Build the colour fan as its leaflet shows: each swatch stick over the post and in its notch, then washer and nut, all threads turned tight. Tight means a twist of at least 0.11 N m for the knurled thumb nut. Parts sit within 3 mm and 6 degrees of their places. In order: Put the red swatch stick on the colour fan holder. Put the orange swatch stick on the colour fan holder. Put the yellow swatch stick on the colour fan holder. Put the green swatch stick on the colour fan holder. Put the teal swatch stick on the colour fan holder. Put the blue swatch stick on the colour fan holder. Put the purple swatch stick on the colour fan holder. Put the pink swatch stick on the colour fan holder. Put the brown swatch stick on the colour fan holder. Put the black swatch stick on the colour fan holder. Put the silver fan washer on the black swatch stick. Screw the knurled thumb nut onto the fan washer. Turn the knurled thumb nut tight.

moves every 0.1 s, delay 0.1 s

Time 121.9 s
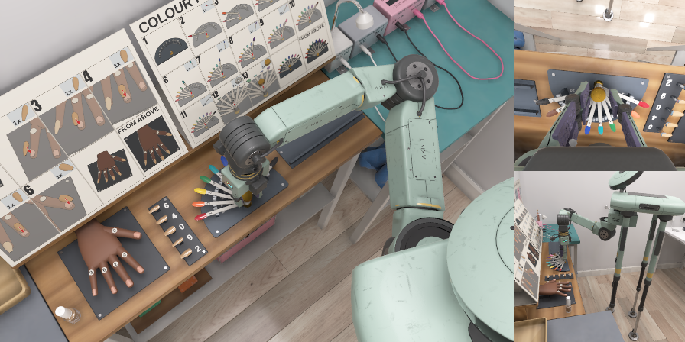C566 R497743344500600500442500418032e576696385

R500500500500444500500e500500500
R500500500500445500500e500499500
R501500500500446500500e501496499
R500501500500445500500
R500500500500444500500e500500500
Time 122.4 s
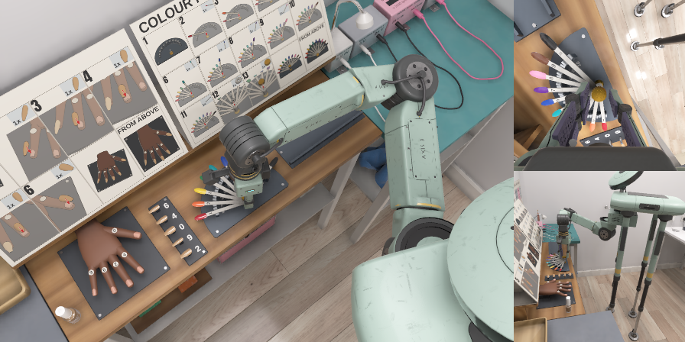C566 R497743344500600500541500409032e576697385

R500500500500444500500e500500500
R500500500500445500500e502498500
R500500500500445500500e500500500
R500500500500445500500e501496499
R500500500500445500500e501499500
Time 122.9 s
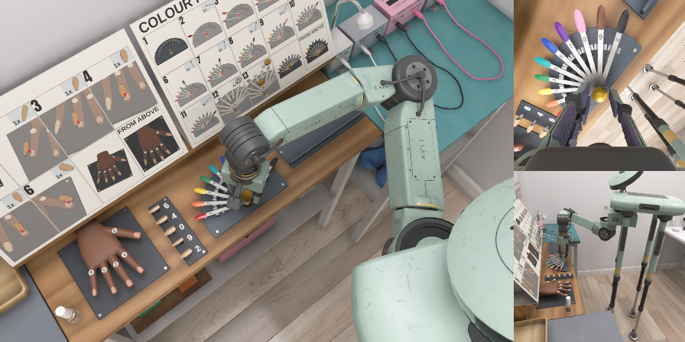C566 R497743344500600500599500489032e576696385

R500500500500444500500e499504501
R500500500500445500500e500500500
R500500500500444500500
R500500500500445500500e501499500
R500500500500444500500e500500500
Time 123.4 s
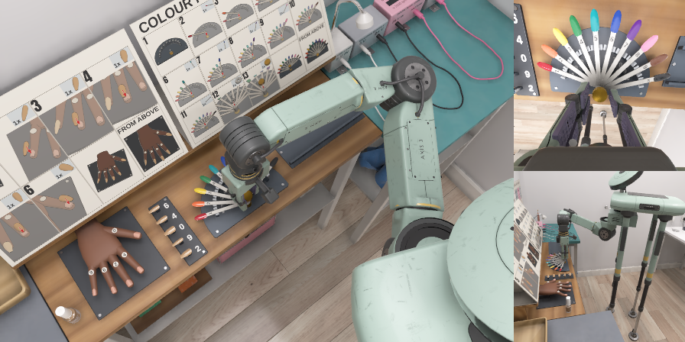C566 R497743344500600500559500581032e576697385

R500500500500448500500
R500500500500463500500
R500500501500481500487
R500500500500497500500e503490498
R500501500500511500500e507477495
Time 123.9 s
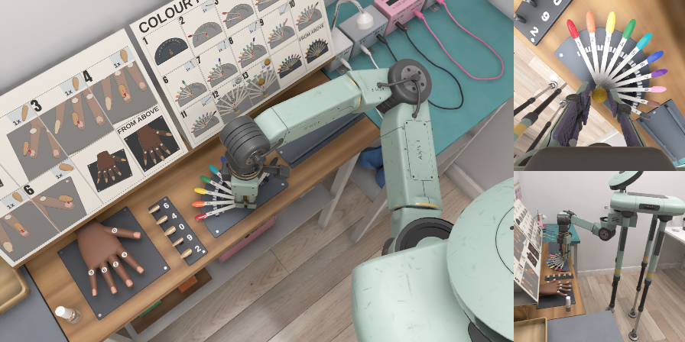C566 R497743344500600500507500600025e575699385

R500500499500530500500
R500500499500547500500
R500500499500554500495e504484495
R500500499500555500500
R500500499500555500500
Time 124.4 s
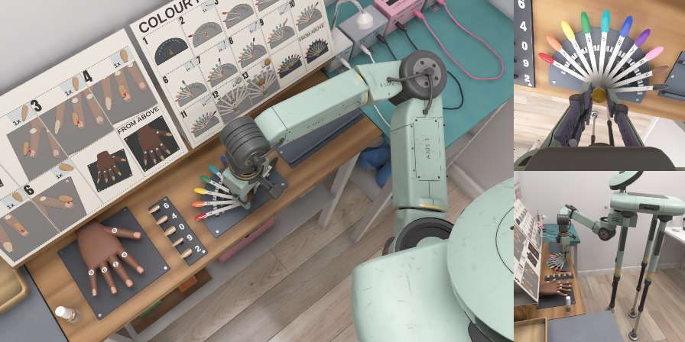C566 R497743344500600500577500564023e578688382

R499500499500556500500e503485495
R499500499500556500500e500501501
R499500499500555501500e499505502
R499500499500555501500e500505502
R499500499500553501500
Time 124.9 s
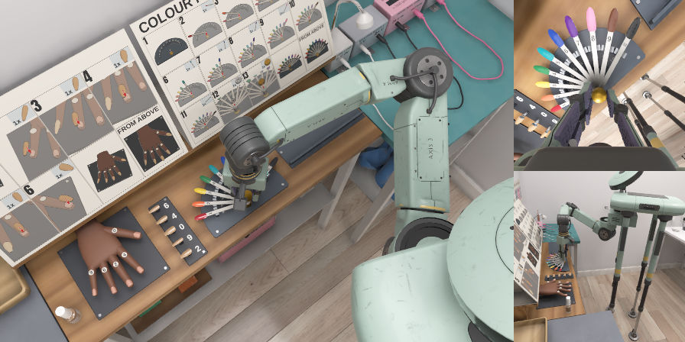C566 R497743344501600501593500464023e579686382

R499500499499540501500e500500500
R499500499500526501500e498510504
R499500499500519501500
R498500499500518500500
R498500499500518500500
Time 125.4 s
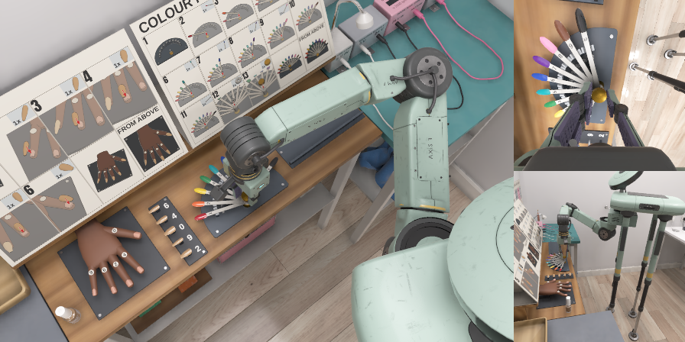C566 R497743344500600500562500422023e579686382

R499500499500521501500e501498499
R499500499500533501500e500506502
R499500500500548501500e500501500
R499500500500553501500e500501500
R499500500500555500500e499505502
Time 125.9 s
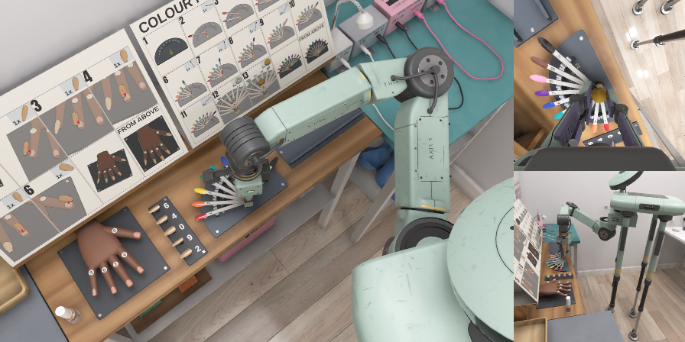C566 R497743344500600500496500400023e579685381

R499500500500555500500e499502501
R499500500500556500500e499501501
R499500500500555501500e501500500
R499500500500555500500e500500500
R499500500500556500500e500498499
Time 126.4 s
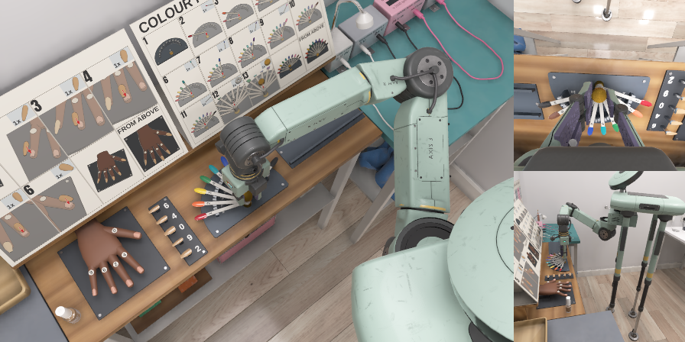C566 R497743344500600500412500453023e579686382

R499500500500556500500e500500500
R499500500500556500500e500498499
R500500500500551500500
R500500500500537500500e502489496
R500500500500521500500e499502501
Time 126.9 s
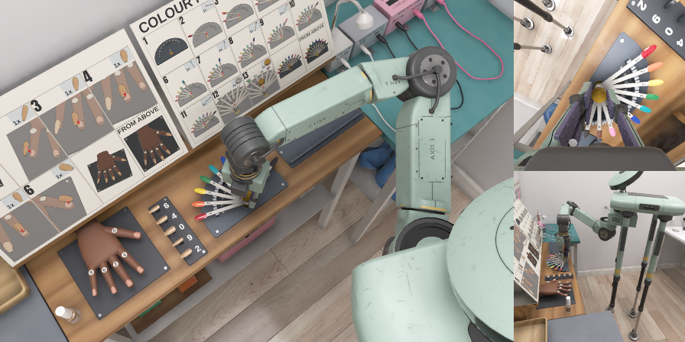C566 R497743344500600500410500543023e580683380

R500500499500509500500
hold
hold
R500500499500494500510
R500500499500486500509
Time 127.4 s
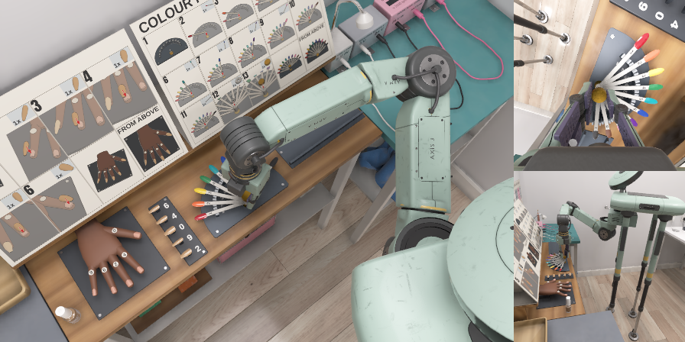C566 R497743344500600500412500547024e579684381

R500500500500471500500
R500500500500456500500e495521507
R500500500500450500500
R500500500500448500500
R500500500500449500500
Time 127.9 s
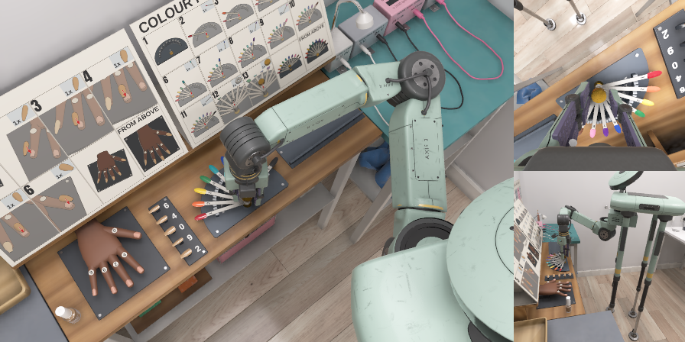C566 R497743344500600500404500472032e577693384

R500500500500449500500e496511503
R500500500500448500500e499503501
R500500500501448500500e499503501
R500500500501448500500e499497499
R500500500500448500500
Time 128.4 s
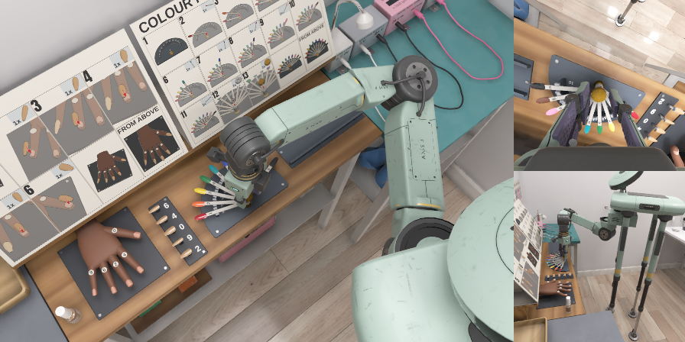C566 R497743344500600500469500405032e576696385

R500500500500448500500e501497499
R500501500500449500500
R500500500500448500500e499498499
R500500500500449500500e500497499
R500500501500449500500e499501500
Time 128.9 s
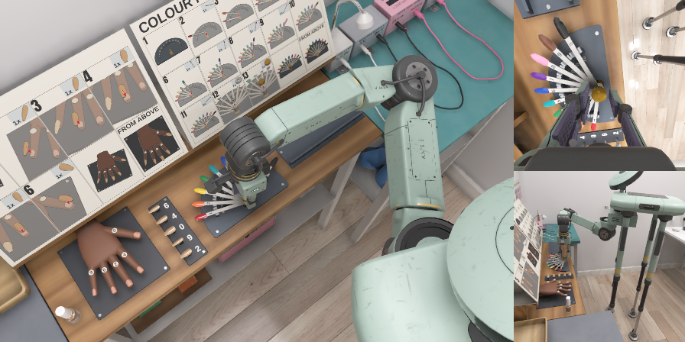C566 R497743344500600500562500421032e576696385

R500500500500449500500e499498499
R500500500500449500500
R500500500500451500500e500504501
R500500500500464500500e501494498
R500500500500480500487
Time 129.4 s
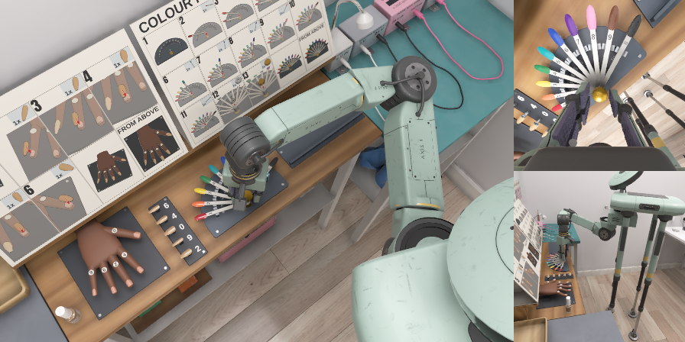C566 R497743344500600500600500496032e576696385

R500500500500496500500
R500501500500511500500
R499500500500529500500
R499500500500544500500
R499500500500551500500
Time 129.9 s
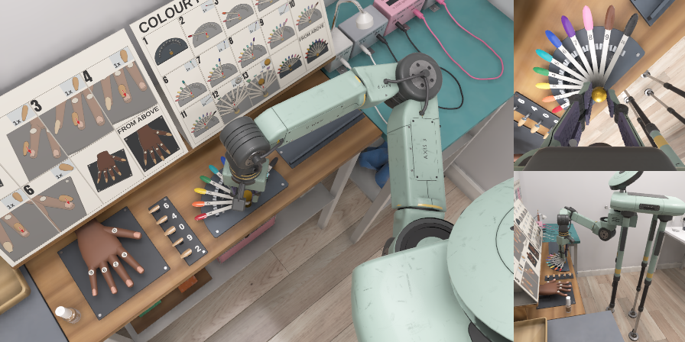C566 R497743344500600500594500465024e578692384

R499500500500553500494
R499500500500552500500e503490497
R500500500501552500500e501494498
R500500500501552500500e500497499
R500500500500552500500e501498499
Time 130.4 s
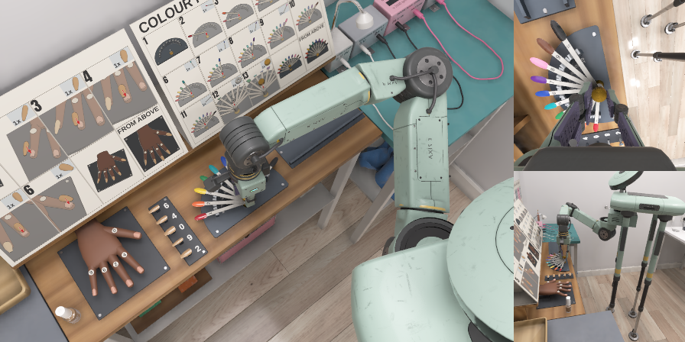C566 R497743344500600500523500403024e579686382

R500500500500552500500e500502501
R500500500500552500500e500500500
R500500499500552500500e499501500
R500500499500553500500e500500500
R500500499500552500500e498501500
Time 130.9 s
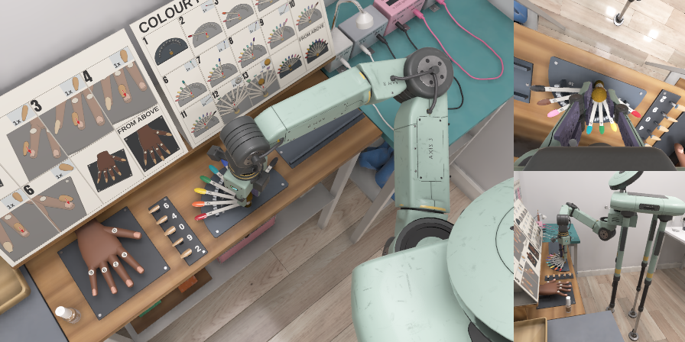C566 R497743344500600500432500426024e579686382

R500500500500498500500e500500500
hold
hold
hold
hold
R500500500500500500490
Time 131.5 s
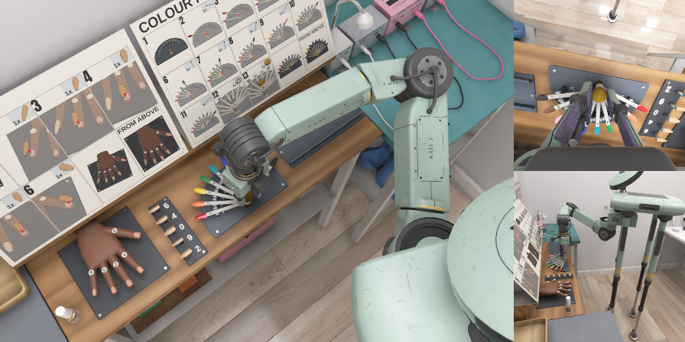C566 R497743344500600500434500425023e579686382

hold
hold
R500500500500506500500
R500500500500514500500
R500500500500519500500e500503501
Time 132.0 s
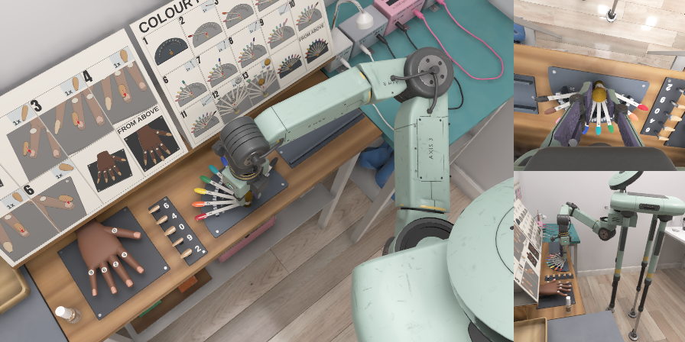C566 R497743344500600500427500431023e579684381

R500500499500521500500e498511504
R500500499499515500500
hold
R500500500500502500500
hold
